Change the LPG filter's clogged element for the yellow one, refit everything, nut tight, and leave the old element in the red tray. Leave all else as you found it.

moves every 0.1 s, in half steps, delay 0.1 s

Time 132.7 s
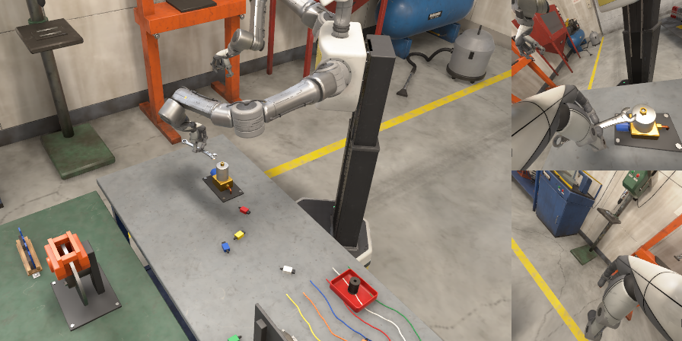C540 R467772756500600500421501561032t514518623i517584624m507547580r490543571e518678812 L453789628514597482454490412000t518460623i519437623m507451568r489454560e501714572

L519530496t500491496
L513530499500506502500t500491496
L508524502t500491496
L504516501t500491496
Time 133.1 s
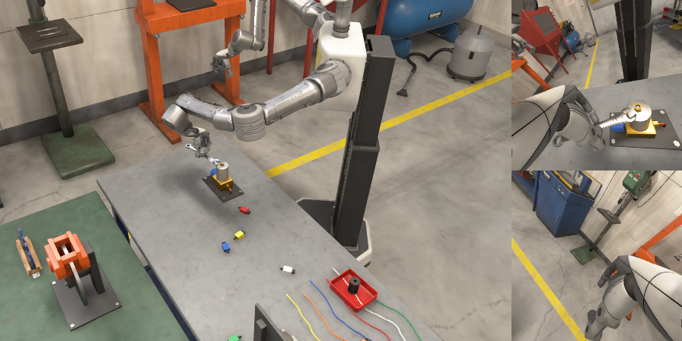C540 R467772755500600500421501561032t514518623i517584624m507547580r490543571e518678812 L456796627513597481449490414000t518460623i519437623m507451568r489454560e502717571

L502508500500500500500t500491496
Lt500492497
Lt500492497
Lt500492497
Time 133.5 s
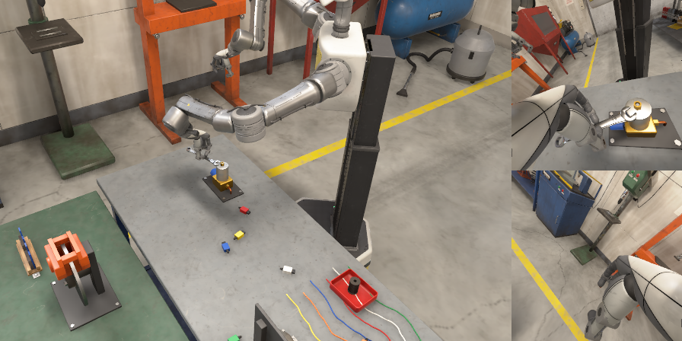C540 R467773756500600500421501561032t514518623i517584624m507547580r490543571e518678812 L456798627513597481449490414000t518460623i519437623m507451568r489454560e502718572

Lt500491496
L504496501t500491496
L506496499500502500500t500491496
L509498498t500492497
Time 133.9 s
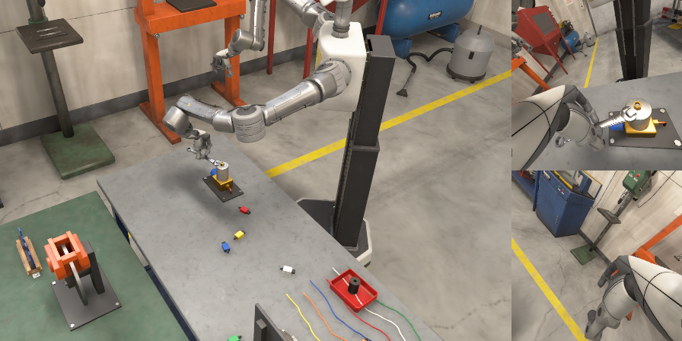C540 R467773756500600500421501561032t514518623i517584624m507547580r490543571e518678812 L456797627513597481449490414000t518460623i519437623m507451568r489454560e502718572

L509498498t500492497
L508498500t500492497
L507498504t500491496
L509498506500502500500t500491496
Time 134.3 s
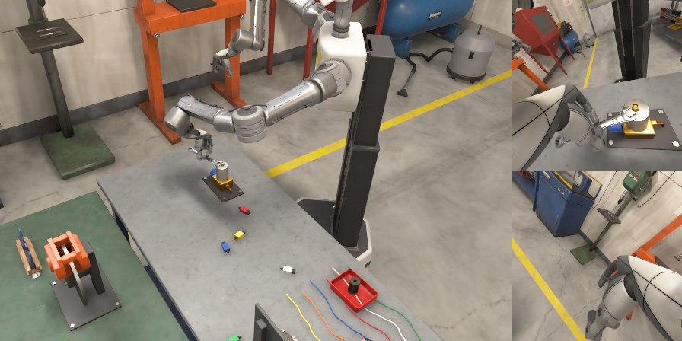C540 R467772755500600500421501561032t514518623i517584624m507547580r490543571e518678812 L457797627513597481448490415000t518460623i519437623m507451568r489454560e503718571

L510498508500506500500t500491496
L513498513500516500500t500492497
L519498517500526500500t500491497
L522496519500532500500t500491497e483502521
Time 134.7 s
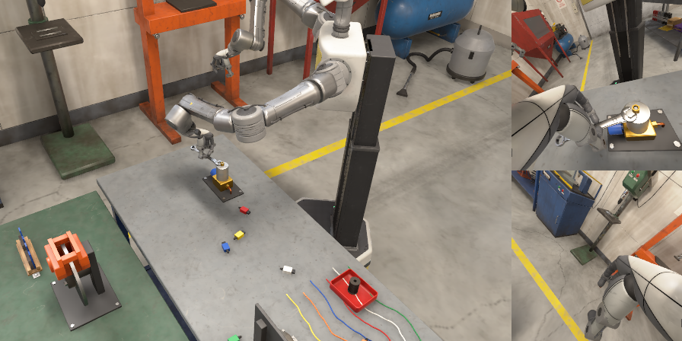C540 R467772755500600500421501561032t514518623i517584624m507547580r490543571e518678812 L459798629511597480442490419000t518460623i519437623m507451568r489454560e502718572

L522496519500532500500t500491496e483498521
L519498517500530500500t500491496
L518498512500526500500t500491496
L515498507500516500500t500491496
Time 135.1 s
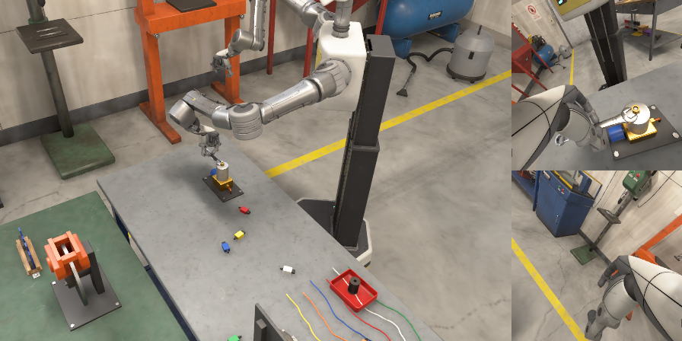C540 R467773756500600500421501561032t514518623i517584624m507547580r490543571e518678812 L463797632506597478425490435000t518460623i519437623m507451568r489454560e500718575

L512498503500508500500t500491496
L508498500500506500500t500491496
L507498495t500491496
Lt500491496
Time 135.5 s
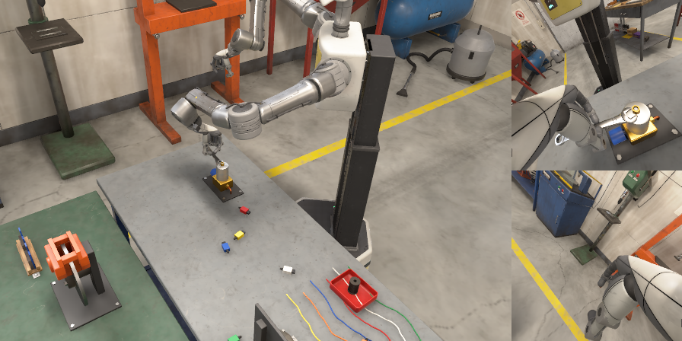C540 R467773756500600500421501561032t514518623i517584624m507547580r490543571e518678812 L464797633504597478420490441000t518460623i519437623m507451568r489454560e499719576

Lt500491496
L505498497t500491497
Lt500491497
L503498497t500491496
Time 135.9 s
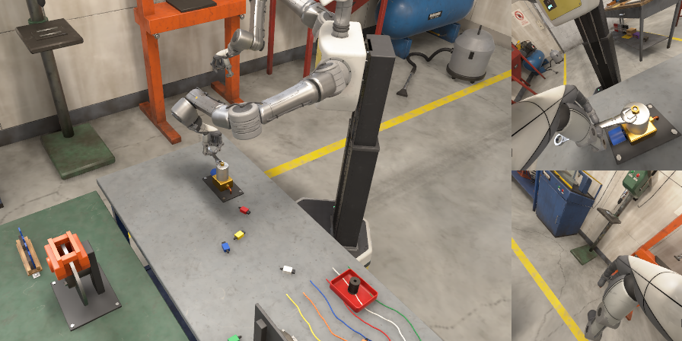C540 R467773756500600500421501561032t514518623i517584624m507547580r490543571e518678812 L464797633505597478420490441000t518461623i519437623m507451568r489454560e499718575

L497498495500494500500t500491496
L491498494500488500500t500491496
L487498493500484500500t500491496
L487498493500482500500t500491496
